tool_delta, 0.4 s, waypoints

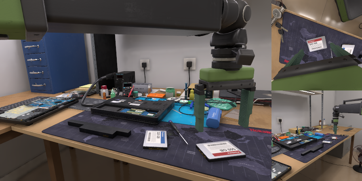R 214 187 388, 0 100 0, -99 0 -11, 110. Camera 272, -1 22 98, 100 5 0

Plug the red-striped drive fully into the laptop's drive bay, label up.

R501500564
